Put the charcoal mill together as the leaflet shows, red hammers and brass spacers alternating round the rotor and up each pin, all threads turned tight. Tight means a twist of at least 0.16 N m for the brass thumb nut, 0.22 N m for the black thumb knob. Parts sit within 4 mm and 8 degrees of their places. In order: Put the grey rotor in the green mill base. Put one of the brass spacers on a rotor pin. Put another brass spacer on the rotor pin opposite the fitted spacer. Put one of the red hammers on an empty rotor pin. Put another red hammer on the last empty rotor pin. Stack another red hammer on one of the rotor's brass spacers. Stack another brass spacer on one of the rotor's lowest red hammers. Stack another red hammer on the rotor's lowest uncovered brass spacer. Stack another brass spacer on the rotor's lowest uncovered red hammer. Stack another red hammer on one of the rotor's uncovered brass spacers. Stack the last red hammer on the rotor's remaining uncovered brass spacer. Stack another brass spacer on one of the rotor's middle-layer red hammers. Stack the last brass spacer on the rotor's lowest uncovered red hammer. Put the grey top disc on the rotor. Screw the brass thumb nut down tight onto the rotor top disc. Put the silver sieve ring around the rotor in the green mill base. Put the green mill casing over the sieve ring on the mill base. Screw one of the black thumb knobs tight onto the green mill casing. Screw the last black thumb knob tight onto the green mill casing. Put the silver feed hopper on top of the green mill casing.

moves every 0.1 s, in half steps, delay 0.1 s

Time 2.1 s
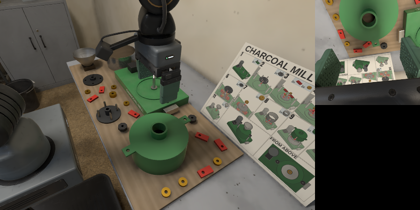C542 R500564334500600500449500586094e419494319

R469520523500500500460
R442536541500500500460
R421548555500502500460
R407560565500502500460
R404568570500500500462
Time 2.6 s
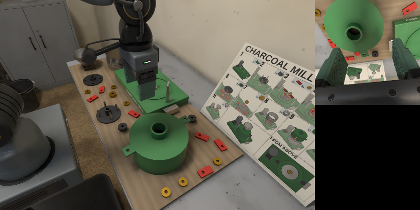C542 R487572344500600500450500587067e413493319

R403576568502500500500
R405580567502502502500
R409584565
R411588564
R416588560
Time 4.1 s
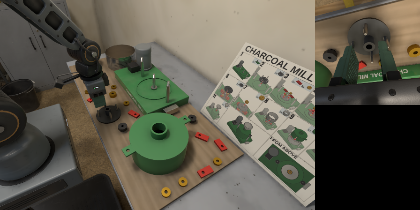C542 R448610373500600500452500588034e416494328

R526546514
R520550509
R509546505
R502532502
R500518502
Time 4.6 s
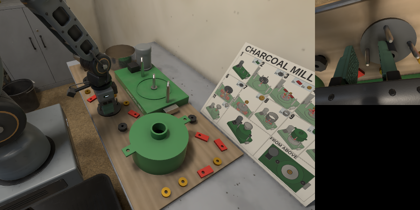C542 R453621375500600500452500588033e426498340

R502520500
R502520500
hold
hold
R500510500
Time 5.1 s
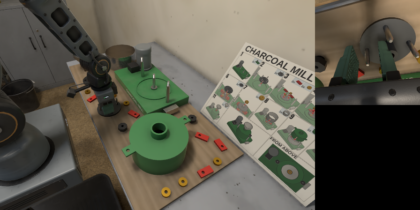C542 R453621375500600502452498588033e426498340

R500498502
R501478504
R499460508
R495460521498498500500
R493476533498496500500
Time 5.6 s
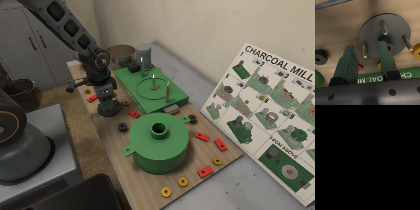C542 R453616376500600501452500588034e423497337

R492496538
R493506533500498500500
R495506519
hold
hold
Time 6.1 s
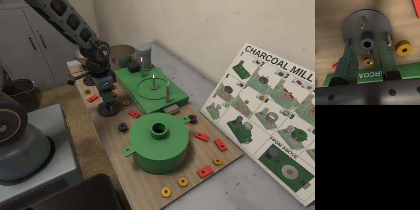C542 R451615384500600500450500586034e423498340

hold
R502510500
R502522500
R502534500
R502538500
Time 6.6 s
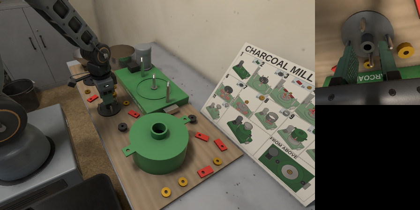C542 R451617384500600500450500586034e424498341

R502532500
R500520500
R500508500
hold
hold
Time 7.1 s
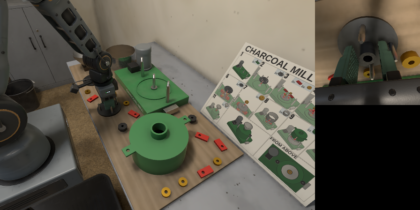C542 R451623384500600500450500586034e427501346

hold
R500500500500498500466
hold
hold
hold
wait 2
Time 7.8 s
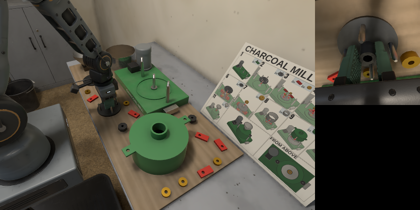C542 R451624384500600500449500586024e427501346

R500498500
R500490500
R502480502
R515462508
R533446515
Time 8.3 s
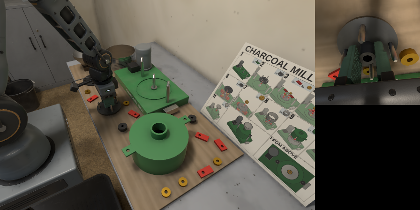C542 R452621384500600500449500586024e427500345

R555430526
R570424534
R583422540
R587426541
R592432542
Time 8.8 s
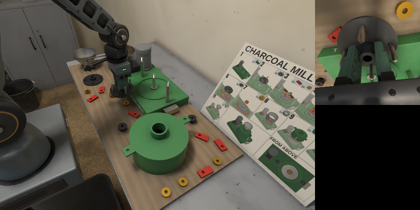C542 R468603392499600500449500586024e427499341

R594440544
R590456543
R581472540502498498500
R563486531
R542494520
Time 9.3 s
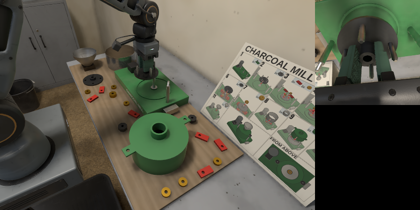C542 R491592403500600500448500586024e437504347

R520496509
hold
hold
R505502503
R511508506
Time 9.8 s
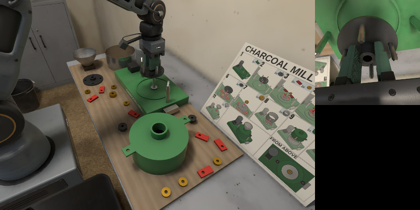C542 R495592404500600500448500586024e440507349

R511518506
R507522503
R502526500
R500524500
R500524500
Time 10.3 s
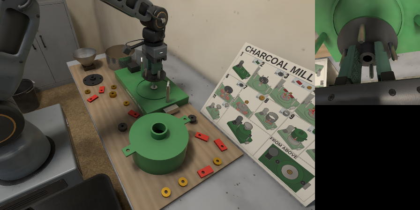C542 R497597405500600500448500586024e443509351

R498528500
R500534500
R500540500
R500540500
R500534500
